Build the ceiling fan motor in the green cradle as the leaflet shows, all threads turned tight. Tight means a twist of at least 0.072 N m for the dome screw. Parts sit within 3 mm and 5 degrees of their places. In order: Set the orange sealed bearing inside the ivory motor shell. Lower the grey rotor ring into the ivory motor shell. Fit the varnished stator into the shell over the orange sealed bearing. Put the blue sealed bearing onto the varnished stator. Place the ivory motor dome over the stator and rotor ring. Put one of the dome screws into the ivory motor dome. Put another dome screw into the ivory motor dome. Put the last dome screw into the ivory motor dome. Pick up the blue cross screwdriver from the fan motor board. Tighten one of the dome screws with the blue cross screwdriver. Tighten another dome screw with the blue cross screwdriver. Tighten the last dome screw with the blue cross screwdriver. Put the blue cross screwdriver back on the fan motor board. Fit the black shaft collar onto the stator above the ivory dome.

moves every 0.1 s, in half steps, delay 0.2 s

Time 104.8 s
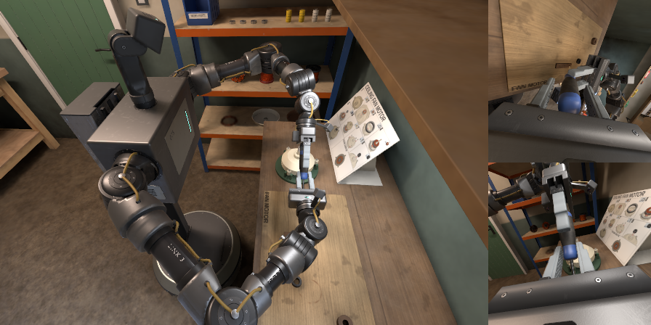C546 R547653385509501600600500491027e489636277 L547649388493568427494427432054e525599496

L500500500500500500468
hold
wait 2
R499500502500500500524
hold
hold
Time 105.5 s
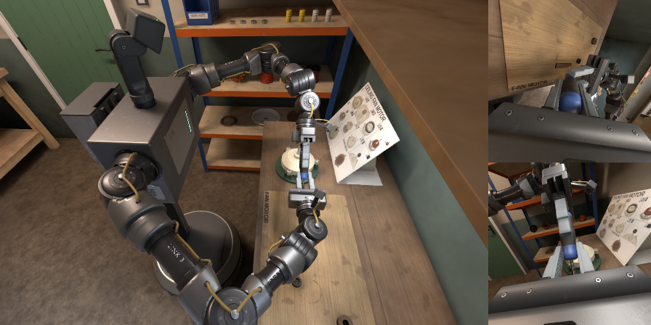C546 R547653385509501600600500491027e488636277 L547650389493568427494427432029e525599496

hold
hold
hold
R499500493 L498500504
R498500480 L499500508
R494500458 L498496525506496501500e492480514
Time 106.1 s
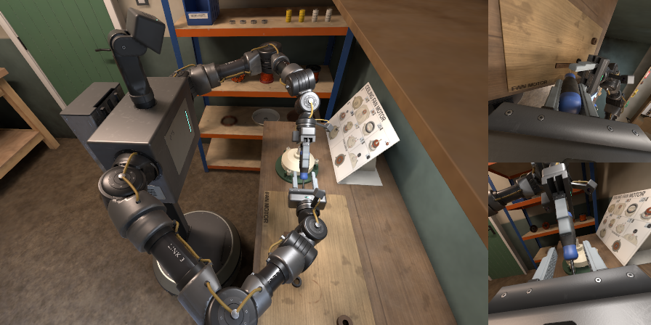C546 R547653385509501600600500491051e488636276 L547650388493568427494427432029e525599496

R494498434 L496488549515492505500
R492498418 L495478561525476517500
R490498413 L493474556535454535500
R491500424 L494474548540432548500
R495500446 L495478537540416552500
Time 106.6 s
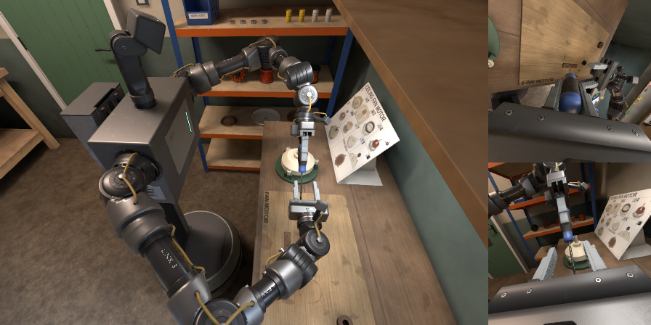C546 R546653371509501600600500491051e480634268 L547647399495577436508436423029e522590499

R498500471 L495482531539408552500
L495484531537402546500e496452450
R501500498 L494486530537400540500e489442450
L492488527536398533500e482432446
L493492525534396528500e476430444
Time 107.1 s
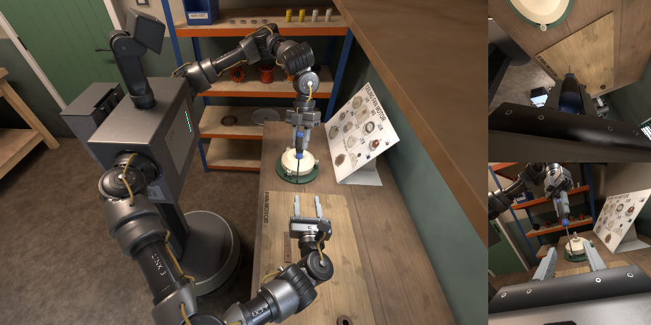C546 R545653360509501600600500491051e476633265 L546642408497593462583481447029e520578489

L496500524534396521500e474436441
L498506525532394516500e474444439
L499514528528392510500e480460446
L500520535524392506500e489480469
R499500502 L501524544515392505500e502502501
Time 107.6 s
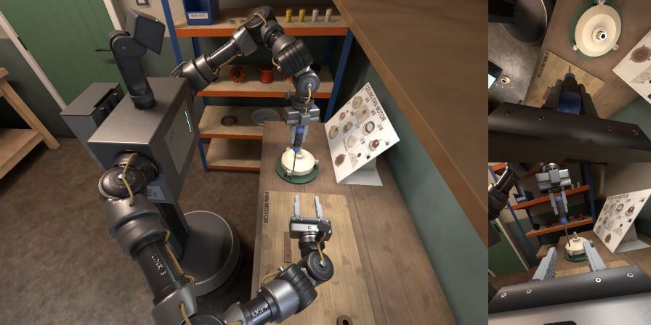C546 R545653360509501600600500491051e476633265 L544642415499600490593504536029e514563475

L502524545508406501500e503504519
L503520538502430501500e500504524
L501510522500458500500
L498504510
L497500501
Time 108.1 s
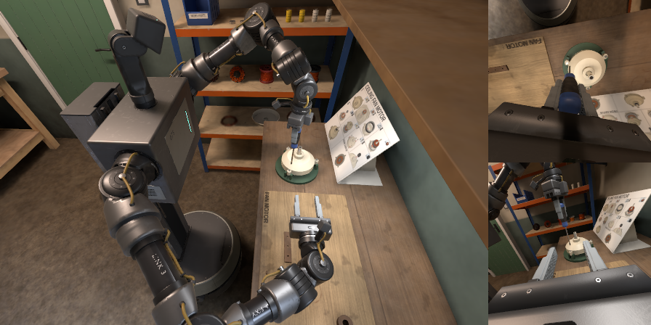C546 R545653361509501600600500491051e476633265 L545648425500600500539500592029e514563477

L500500500500500500500
hold
hold
hold
L494506489500498500500
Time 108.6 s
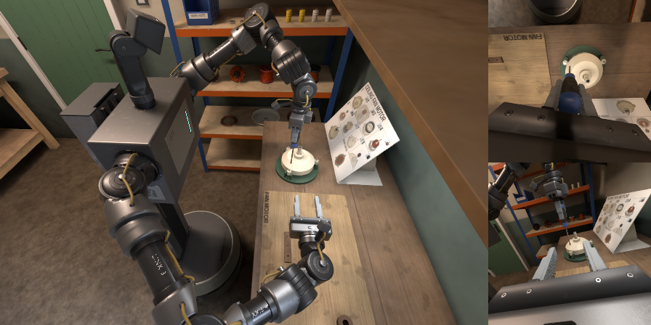C546 R545653360509501600600500491051e476633265 L545648425500600500535500594029e514563478

L492514479500496500500
L492516479500492500500
L494512484500488500500
L495506491500490500500
hold
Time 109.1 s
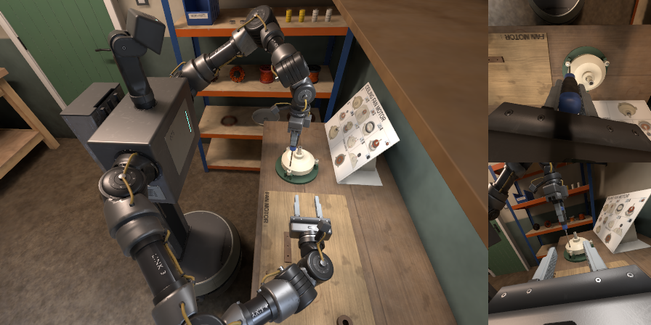C546 R545653360509501600600500491051e476633265 L544651422500600500531500595029e516565475

hold
hold
L500502500
L502506501
L502510501
L500510500
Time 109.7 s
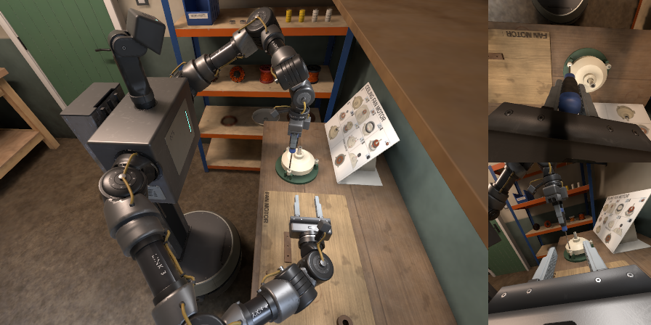C546 R545653360509501600600500491051e476633265 L543652421500600500528500596029e516566475

L500510500
L500508500
L499508502
L500496500
hold
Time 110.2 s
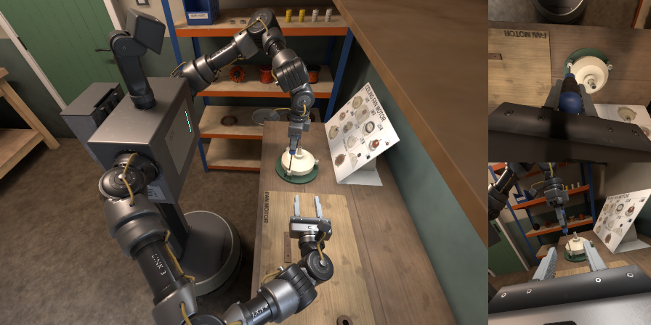C546 R545653360509501600600500491051e476633265 L543654421500600500528500596029e517568475

L500498500
hold
hold
hold
L497502501500544500500
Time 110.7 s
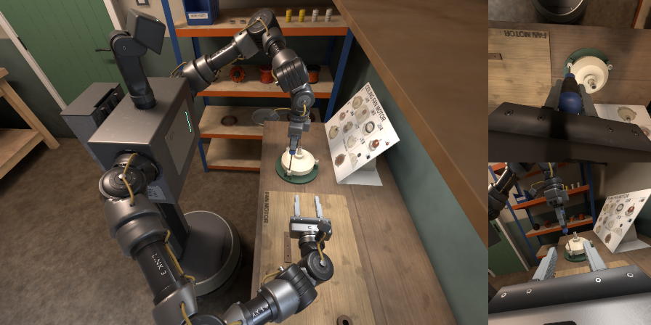C546 R545653360509501600600500491051e476633265 L543654421500600500528500596029e517567475

L497504501500590500500
L496502500500612500500e488480493
L496502500500614500500
L498502499502614501500
L498502499502612501500e489480486
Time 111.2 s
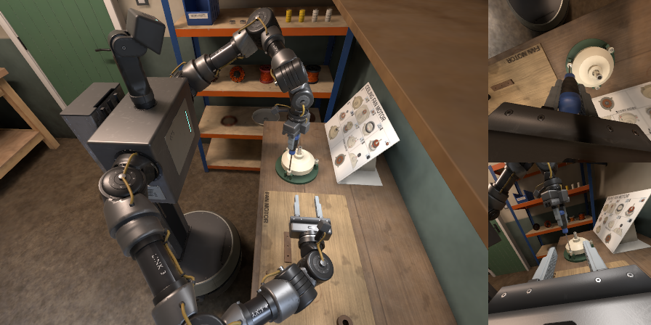C546 R545653360509501600600500491051e476633265 L543654421500600500578500562029e515564474

L499502502502612501500
L497502501500614500500
L499502502502616501500e486480487
L499502502502614501500
L500502500502614501500e494492493
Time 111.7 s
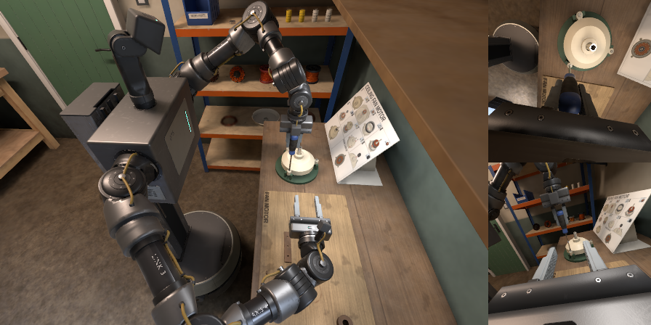C546 R545653360509501600600500491051e476633265 L543654421501600500594499466029e512559472

L499502502502614501500
L499502502502614501500e500500500
L499502502500614500500
L499502502500614500500e503504503
L499502502502614501500
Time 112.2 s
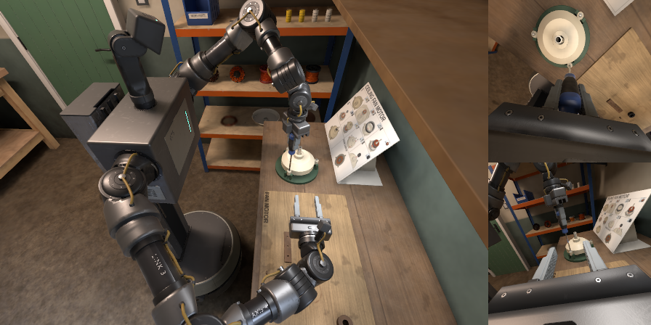C546 R545653360509501600600500491051e476633265 L542654421501600500520500402029e510557471

L502502501502614501500e500502500
L502502501502612501500e505506504
L502502501502614501500
L501502503500614500500e505504504
L499502502500614500500
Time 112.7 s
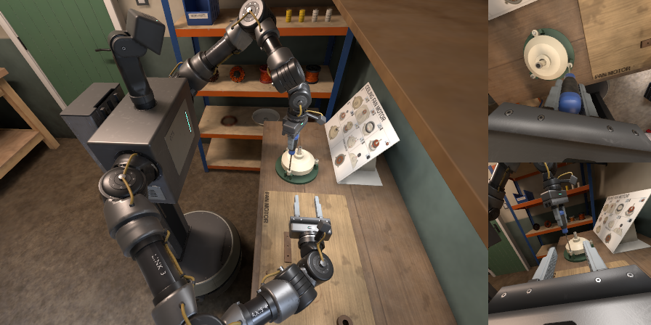C546 R545653360509501600600500491051e476633265 L543654421501600500427501432029e511557470

L500502500502614501500e504506502
L500502500502614501500
L502502501501614503500e504506502
L502502501501614503500
L500500500500606500500
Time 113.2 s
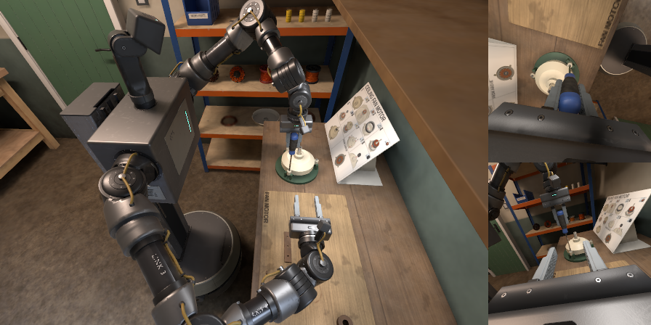C546 R545653360509501600600500491051e476633265 L543654421501600500404501527029e511558471

L500494500500556500500
L498490499500498500500
L500490500502442501500
L500494500500406500500
L500498500500388500500
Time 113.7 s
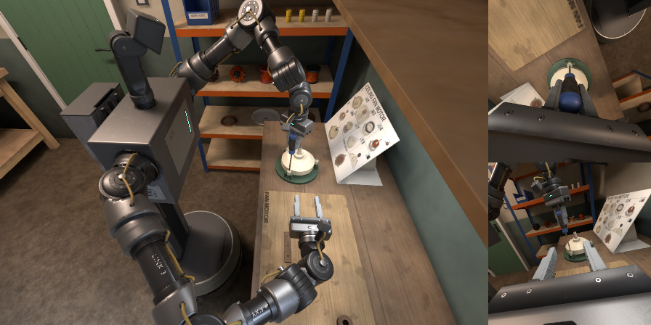C546 R545653360509501600600500491051e476633265 L543653421500600499427501568029e510557471

L499500502498384499500
L499500502498382499500
L497498501500384500500
L498498499500386500500e509516504
L498500499500384500500
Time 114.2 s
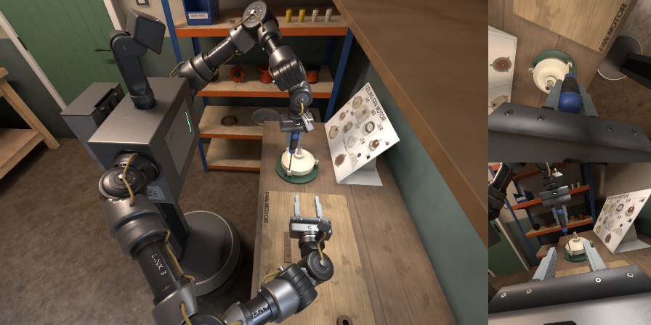C546 R545653360509501600600500491051e476633265 L543653421501600499403501474029e514562474

L498500499500384500500e507510503
L500500500500386500500
L500498500498384499500e507510503
L500500500500384500500
L498500499500384500500e501502498
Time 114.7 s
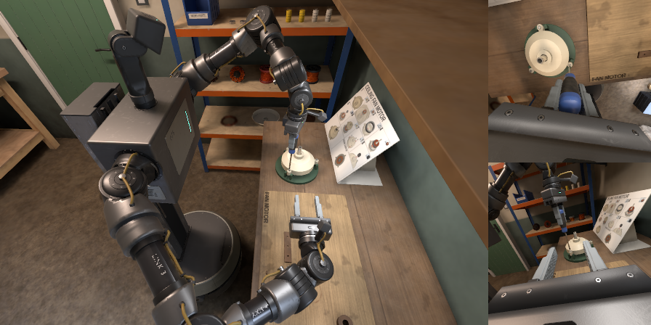C546 R545653360509501600600500491051e476633265 L543653421501600500474500404029e516566475

L498500499500382500500
L498498499500384500500e500502500
L500500500500386500500e496496498
L500498500500384500500
L500498500498384499500e498496499
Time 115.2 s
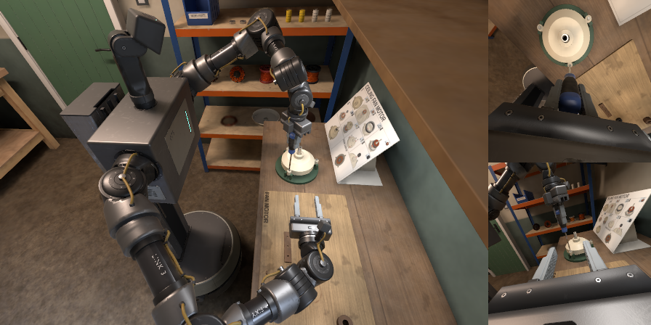C546 R545653360509501600600500491051e476633265 L543653421500600501570500428029e516567475

L500500500498382499500e500498500
L500500500500382500500e497494497
L500500500499384502500e499498497
L500500500500390500500
L500506500500418500500
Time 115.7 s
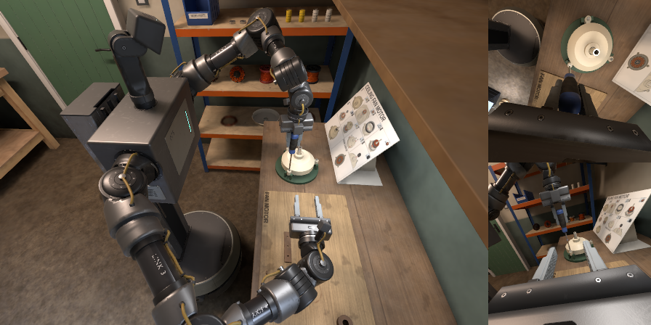C546 R545653360509501600600500491051e476633265 L543653421500600501597500525029e516566475

L500510500500452500500
L502508501498478499500
L499504502500492500500
hold
hold
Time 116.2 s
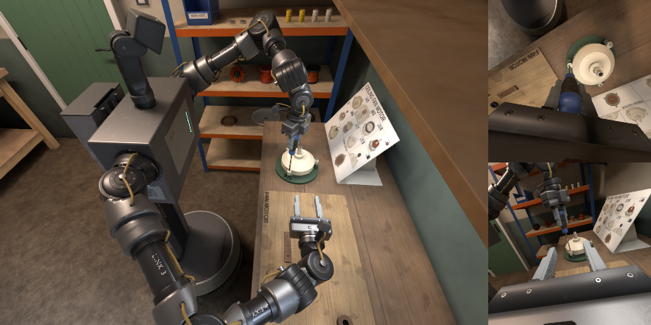C546 R545653360509501600600500491051e476633265 L543654421500600500571500570029e518569476

hold
L500502500500544500500
L498502499500590500500e491482492
L498502499502612501500
L498502499502614501500
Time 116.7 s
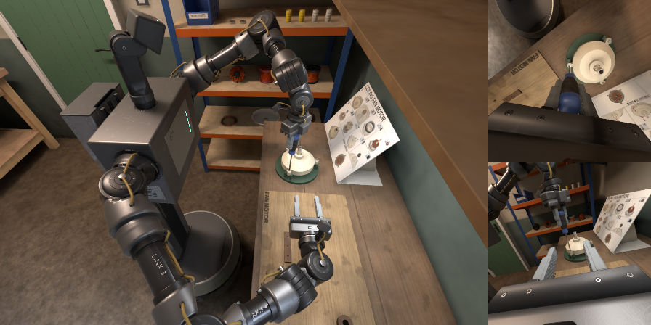C546 R545653360509501600600500491051e476633265 L543654421500600500589500547029e517568475

L499502502502612501500
L499502502500610500500e488480493
L499502502500610500500
L497502501502612501500
L500502500502612501500e488480488
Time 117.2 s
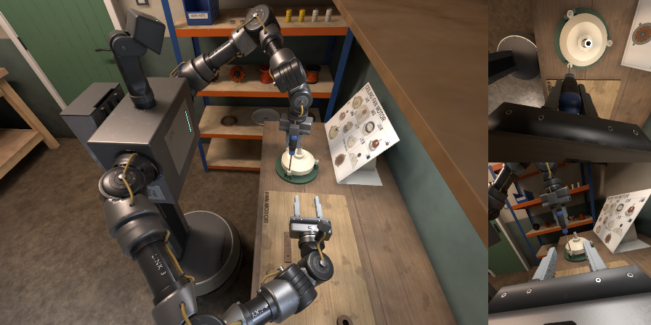C546 R545653360509501600600500491051e476633265 L543654421501600500587499450029e514562473

L500502500502612501500
L499502502502612501500
L499502502500612500500
L499502502500610500500e496496498
L500502500502610501500
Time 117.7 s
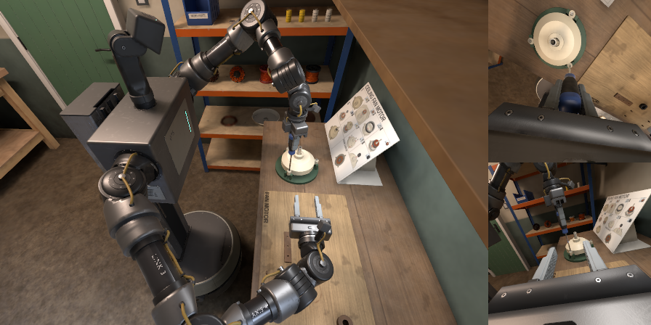C546 R545653360509501600600500491051e476633265 L543654421501600500504500400029e511558471

L502502501502612501500e502504501
L502502501502612501500
L501502503500612500500e505506504
L499502502500610500500
L502502501500612500500e502502501
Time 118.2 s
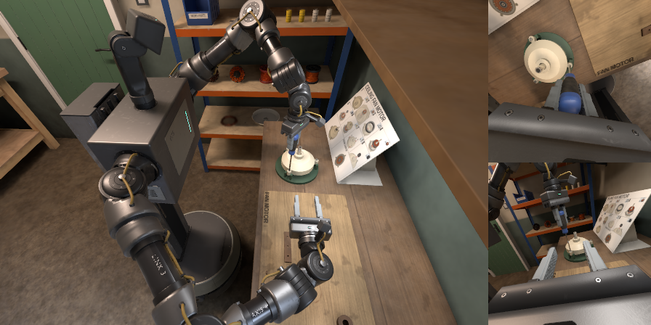C546 R545653360509501600600500491051e476633265 L543654421501600500418501443029e511558471

L502502501502612501500e503502499
L500502500502610501500e504506500
L500502500502612501500
L500502500499612502500e499500497
L500502500499602502500e506506502
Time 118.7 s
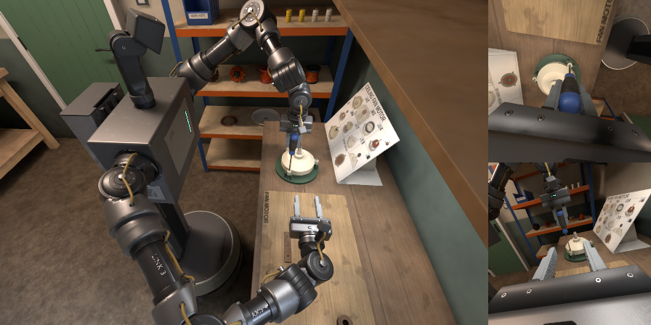C546 R545653360509501600600500491051e476633265 L543654421501600500408501539029e511557471

L500496500
L500490500499500502500
L500488500500442500500
L500492500500402500500
L499498502500386500500
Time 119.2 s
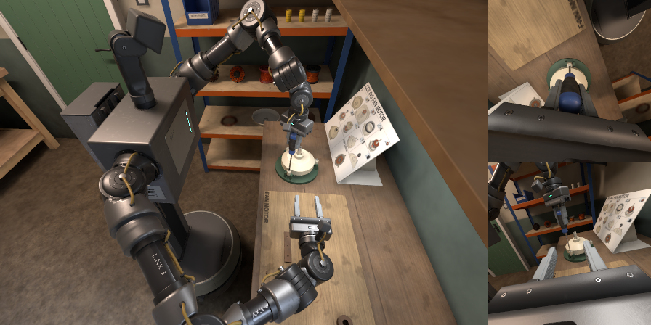C546 R545653360509501600600500491051e476633265 L543653421500600499422501562029e511558472

L499500502500384500500
L499500502500384500500
L498500499500386500500
L498500499500384500500e507514505
L498500499500384500500
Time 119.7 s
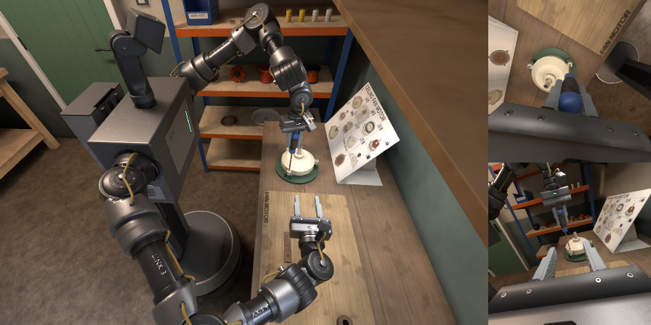C546 R545653360509501600600500491051e476633265 L543653421500600500407500464029e515564475

L498498499500384500500e505510504
L498498499498384499500
L500500500500384500500e507510503
L500500500500384500500e502500496
L499500497500384500500
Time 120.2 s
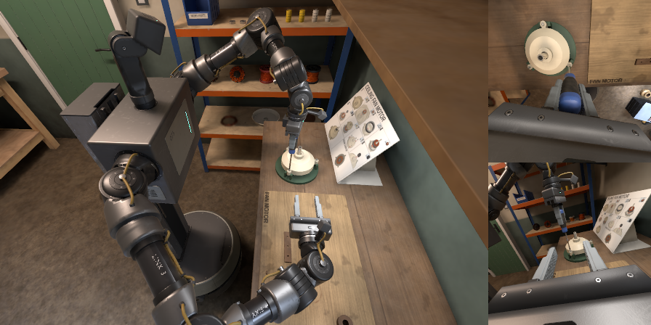C546 R545653360509501600600500491051e476633265 L543653421501600500484500401029e517567476

L498500499500384500500e497496497
L500498500500384500500
L500498500500384500500e499500497
L500500500500386500500e499498497
L500500500500384500500e500498500
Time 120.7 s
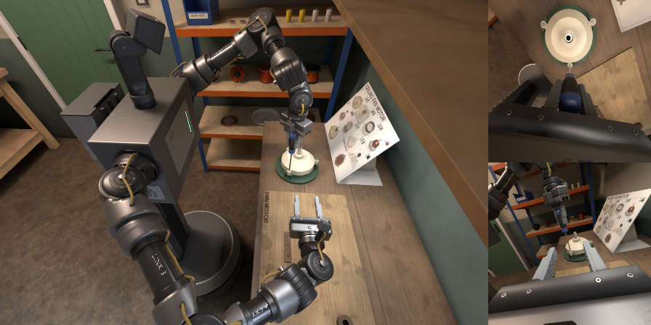C546 R545653360509501600600500491051e476633265 L543653421501600500577500437029e517567475

L498498499500382500500e498494499
L500500500498384499500e500500500
L500498500498384499500e498498499
L500500500500388500500e498500499
L500506500500418500500
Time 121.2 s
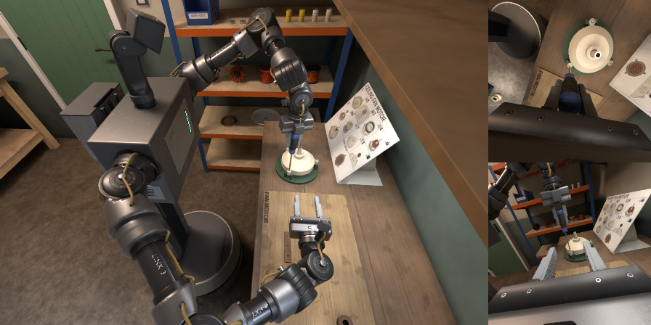C546 R545653360509501600600500491051e476633265 L543653421500600500594499535029e517567475

L500512500500450500500
L500508500500478500500
L499504502499494502500
hold
hold
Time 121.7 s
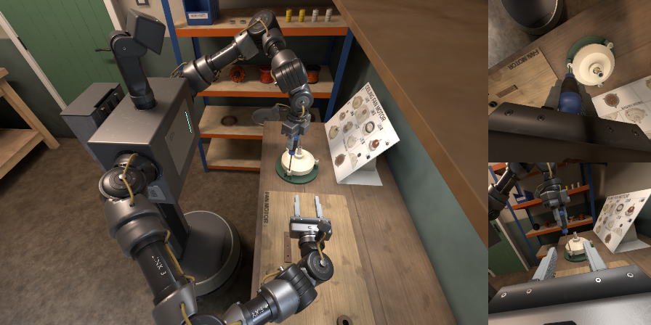C546 R545653360509501600600500491051e476633265 L543654421500600500571500570029e517568475

hold
L498502499500544500500e496490494
L498502499500590500500
L498502499502610501500
L500502500502612501500e488480488
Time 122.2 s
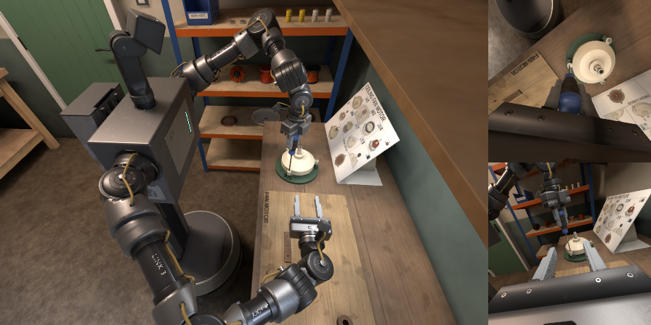C546 R545653360509501600600500491051e476633265 L543654421501600500589499546029e517567475

L499502502501610503500
L499502502500610500500
L497502501500612500500e487480490
L499502502502614501500
L500502500502614501500
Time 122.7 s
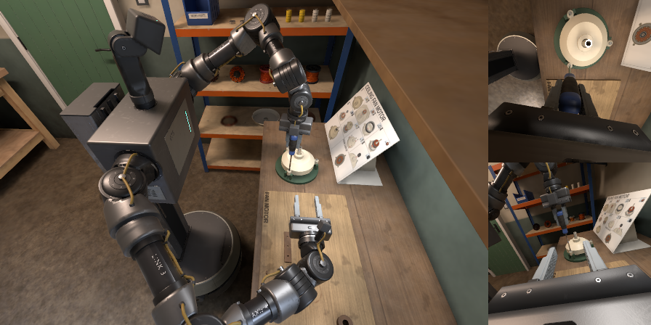C546 R545653360509501600600500491051e476633265 L543654421501600500587499450029e513562473

L500502500502610501500
L499502502502612501500
L499502502500610500500
L499502502500610500500e498498499
L500502500502612501500e505506504
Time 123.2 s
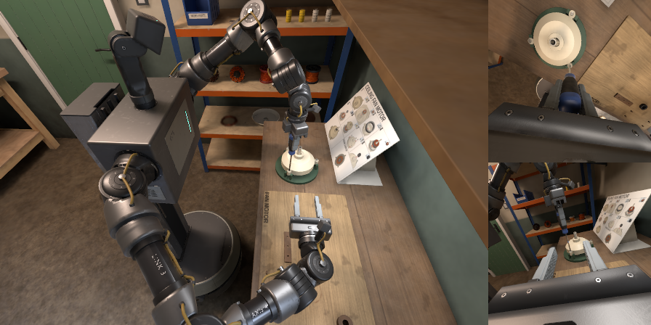C546 R545653360509501600600500491051e476633265 L543654421501600500504500400029e511557471

L502502501502612501500
L501502503499610502500e503504503
L501502503500612500500
L499502502500612500500e505506504
L500502500500610500500
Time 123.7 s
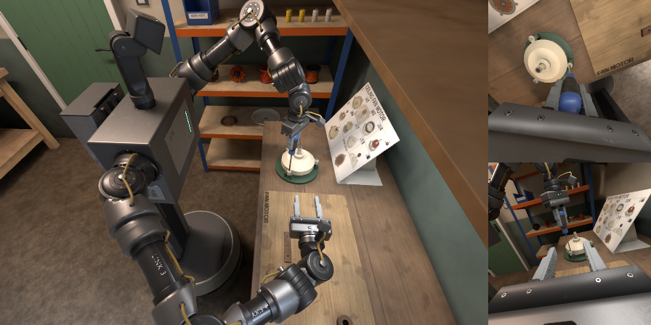C546 R545653360509501600600500491051e476633265 L543654421501600500418501443029e511557471

L502502501502610501500e504504500
L502502501502612501500
L500502500502612501500e499500497
L500502500500612500500e503504499
L500502500500604500500
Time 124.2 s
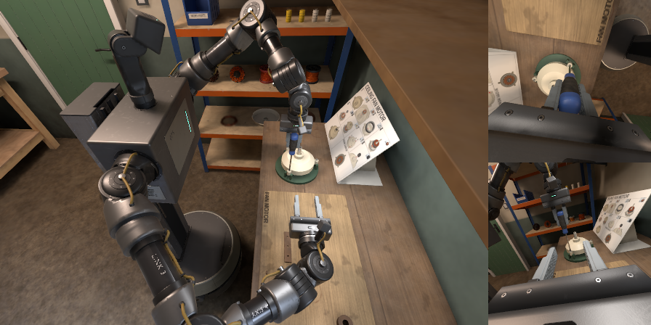C546 R545653360509501600600500491051e476633265 L543654421501600500408501538029e511557471

L500496500499556502500
L500490500499500502500
L500488500500442500500
L500494500500404500500
L499498502500386500500
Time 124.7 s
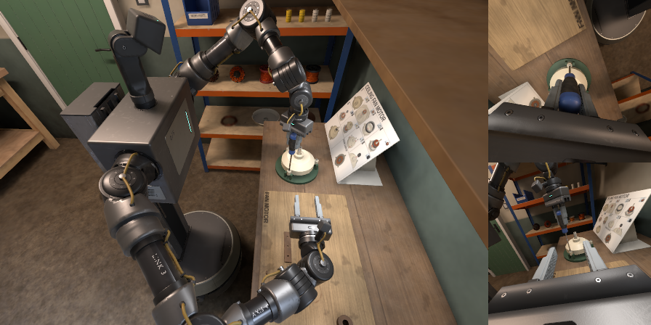C546 R545653360509501600600500491051e476633265 L543653421500600499422501562029e511557471

L499500502500384500500
L499500502500382500500
L500500500500384500500
L498500499500384500500e510516507
L498500499500384500500
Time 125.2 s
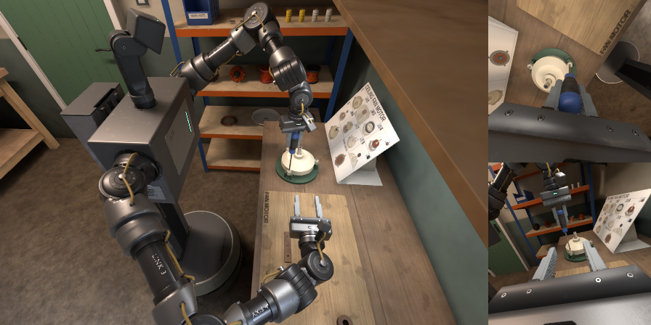C546 R545653360509501600600500491051e476633265 L543653421501600500406500465029e514563475

L498498499498382499500e503508503
L500498500500384500500
L498498499500382500500
L498500499500384500500e507512503
L500500500500384500500e500498500
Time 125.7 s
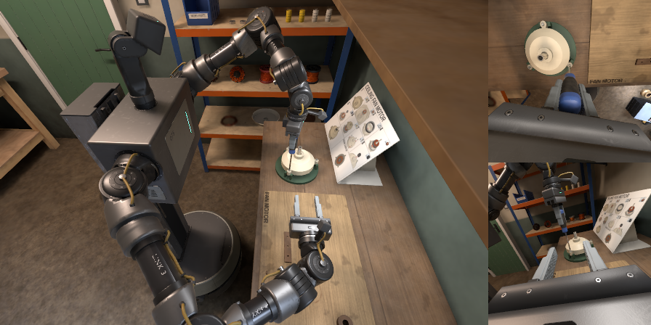C546 R545653360509501600600500491051e476633265 L543653421501600500483500401029e516567475

L500500500500382500500
L498498499500382500500e499496497
L500500500500384500500e498496499
L500498500500384500500e496494498
L500500500500382500500e498498499
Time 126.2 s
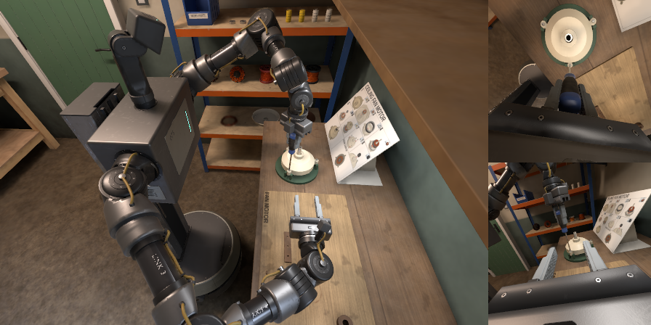C546 R545653360509501600600500491051e476633265 L543653421501600501577500436029e517567475

L500500500500384500500
L500500500500386500500e500500500
L500500500498384499500e499498502
L500500500498388499500e497496501
L500504500500418500500e498498499
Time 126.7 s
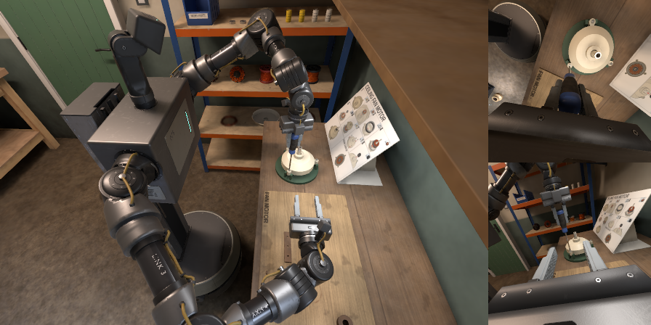C546 R545653360509501600600500491051e476633265 L543653421500600500594500535029e517567475

L500510500500450500500
L500508500500476500500
hold
hold
L499502502500546500500
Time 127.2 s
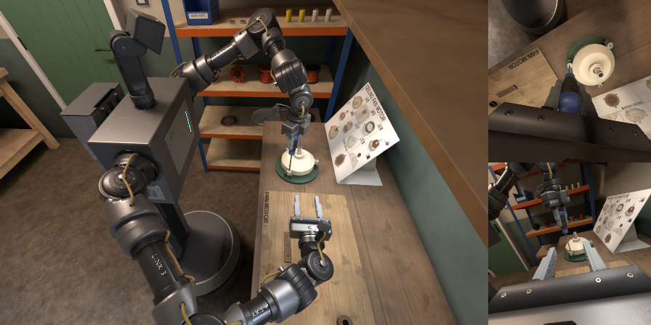C546 R545653360509501600600500491051e476633265 L543654421500600500571500571029e517567475

L497502501500590500500e491482492
L498502499502612501500
L498502499502612501500
L500502500502610501500e488480488
L499502502502612501500
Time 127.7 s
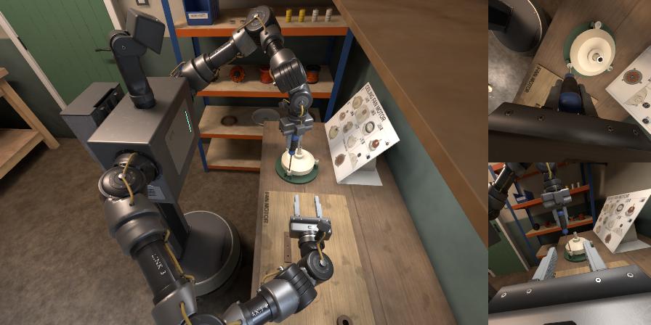C546 R545653360509501600600500491051e476633265 L543654421501600500600499507029e515564474

L499502502500612500500
L499502502500612500500e487482490
L499502502502612501500
L500502500502610501500
L500502500502610501500e498496495
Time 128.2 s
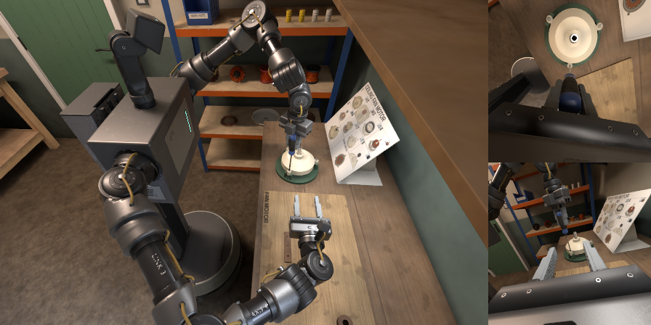C546 R545653360509501600600500491051e476633265 L543654421501600500560499420029e511559471

L499502502500610500500
L499502502500612500500e502504505
L499502502500612500500
L500502500502612501500e504506502
L502502501502610501500
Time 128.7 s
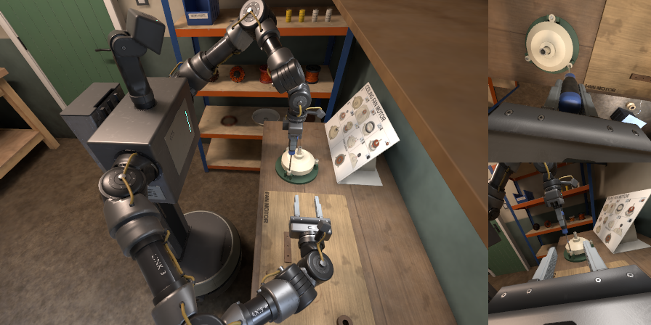C546 R545653360509501600600500491051e476633265 L543654421501600500464500407029e511558471

L502502501502612501500e505506504
L501502503500610500500
L501502503500610500500e503502503
L502502501500612500500
L500502500502612501500e500500496
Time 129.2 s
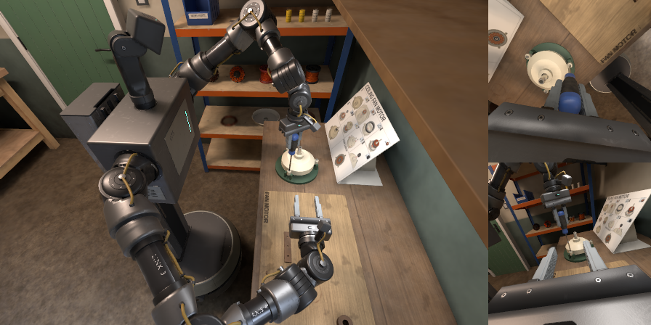C546 R545653360509501600600500491051e476633265 L543655421501600499402501479029e511558471

L501502498502612501500e503504497
L500502500502612501500
L500502500500602500500e504506502
L500496500500556500500
L500490500499498502500
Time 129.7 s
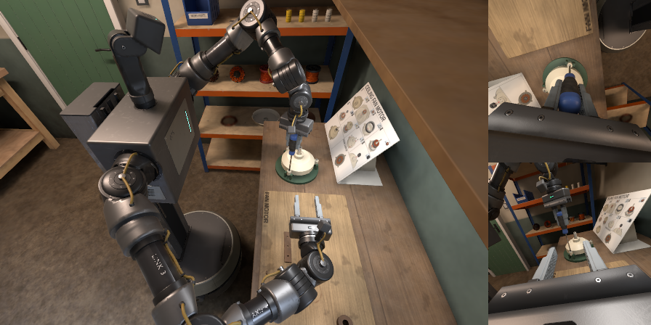C546 R545653360509501600600500491051e476633265 L543655421501600500429501570029e511558471

L500488500499442502500
L500494500500404500500
L499498502500386500500
L499500502500384500500
L499500502500384500500
